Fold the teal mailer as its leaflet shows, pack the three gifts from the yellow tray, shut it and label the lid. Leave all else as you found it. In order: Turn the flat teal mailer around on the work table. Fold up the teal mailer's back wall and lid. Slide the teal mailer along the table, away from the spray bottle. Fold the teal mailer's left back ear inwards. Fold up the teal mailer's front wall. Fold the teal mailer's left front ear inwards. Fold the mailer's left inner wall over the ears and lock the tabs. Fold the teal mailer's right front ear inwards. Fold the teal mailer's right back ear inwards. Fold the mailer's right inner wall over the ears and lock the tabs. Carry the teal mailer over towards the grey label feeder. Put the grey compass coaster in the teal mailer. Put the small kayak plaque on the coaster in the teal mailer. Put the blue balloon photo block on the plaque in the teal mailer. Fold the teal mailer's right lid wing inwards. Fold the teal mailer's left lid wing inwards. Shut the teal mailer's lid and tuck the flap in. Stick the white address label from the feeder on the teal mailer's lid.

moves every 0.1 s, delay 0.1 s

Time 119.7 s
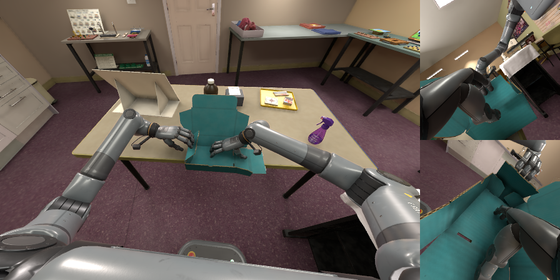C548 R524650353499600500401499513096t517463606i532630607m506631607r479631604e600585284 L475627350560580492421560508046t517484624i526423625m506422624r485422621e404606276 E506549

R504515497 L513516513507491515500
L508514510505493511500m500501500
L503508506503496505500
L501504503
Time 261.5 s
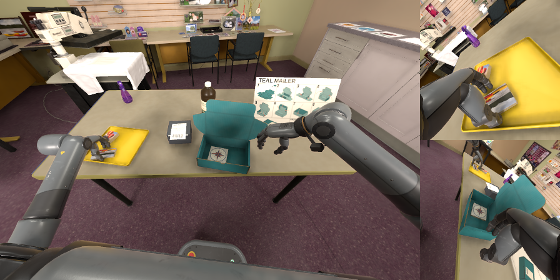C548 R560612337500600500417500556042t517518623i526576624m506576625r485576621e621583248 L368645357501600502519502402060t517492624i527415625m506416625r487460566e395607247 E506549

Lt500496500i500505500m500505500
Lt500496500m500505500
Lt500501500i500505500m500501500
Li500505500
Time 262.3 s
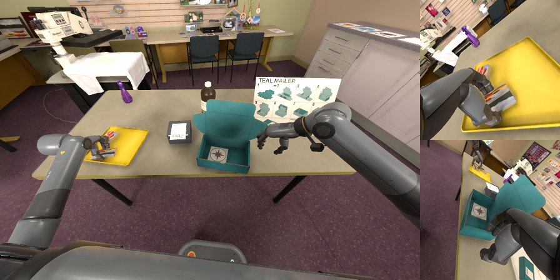C548 R560612337500600500417500556042t517518623i526576624m506576625r485576621e621583248 L368645357501600502519502402052t517489624i526421624m506421625r487460566e395607247 E506549

Lr500500497
Lt500483498i499509499m500510498r500500497
hold
Lr500500497
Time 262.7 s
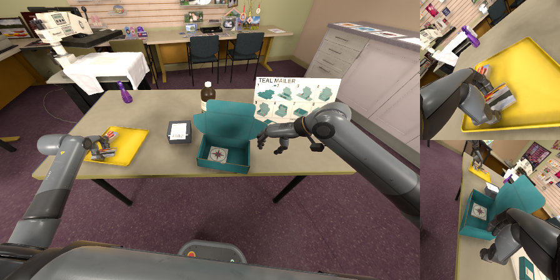C548 R560612337500600500417500556042t517518623i526576624m506576625r485576621e621583248 L368645357501600502519502402049t517487624i526422625m506422625r487459562e395607247 E506549

Lt501483498r500500497
hold
Lr500499497
hold
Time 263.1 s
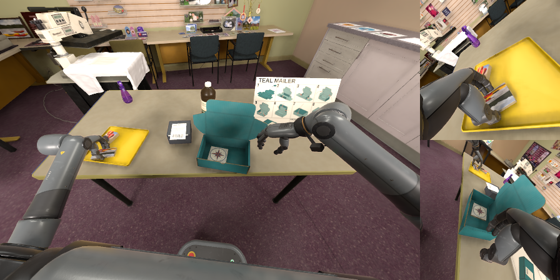C548 R560612337500600500417500556042t517518623i526576624m506576625r485576621e621583248 L368645357501600502519502402048t516487624i526422625m506422625r487459559e395607247 E506549

L500501500
hold
Lr500499499
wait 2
L500496499
L500490499
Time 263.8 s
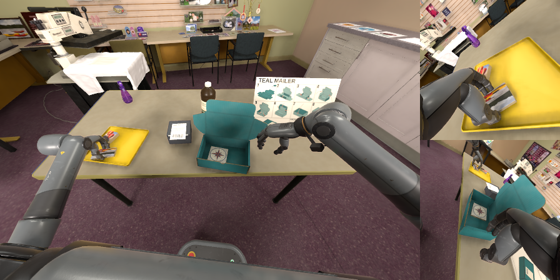C548 R560612337500600500417500556042t517518623i526576624m506576625r485576621e621583248 L368645357501600502519502402048t516487624i526422625m506422625r486458556e395607247 E506549

L500483498
L501479497
L501486498
hold
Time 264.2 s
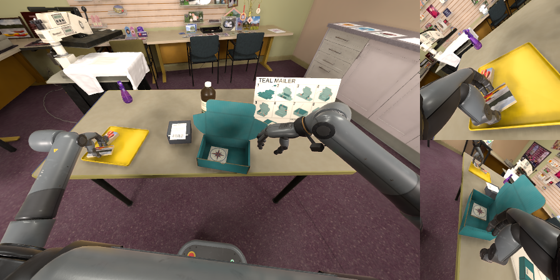C548 R560612337500600500417500556042t517518623i526576624m506576625r485576621e621583248 L368638356501600502519502402048t516487624i526422625m506422625r486458556e393606247 E506549

hold
hold
L500488500
L500475499
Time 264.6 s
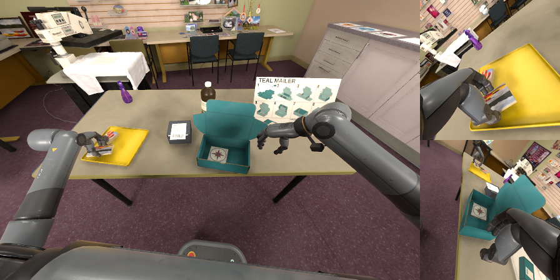C548 R560612337500600500417500556042t517518623i526576624m506576625r485576621e621583248 L368637356501600502519502402048t516487624i526422625m506422625r486458556e393605247 E506549

L500464500
L500458500
L500452499
L500449499
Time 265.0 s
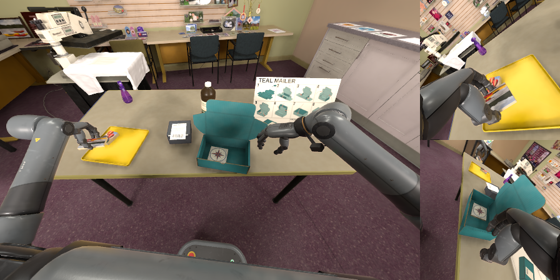C548 R560612337500600500417500556042t517518623i526576624m506576625r485576621e621583248 L368621356501600502519502402048t516487624i526422625m506422625r486458556e390602248 E506549

L501447499
L503447500
L510452501500504500500
L521457503500508500500
